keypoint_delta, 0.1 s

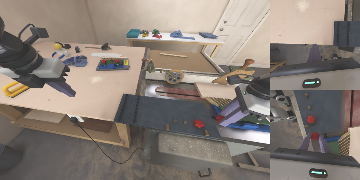R 391 369 199, 0 100 0, 50 -1 87, 38. L -260 266 256, 0 95 31, 100 0 0, 0. Base. Head 0 44. Camera 1379, 0 69 72, 100 0 0

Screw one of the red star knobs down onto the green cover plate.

R545491505525500529475500467 L500500500505500500496500500 B500500500 E500500
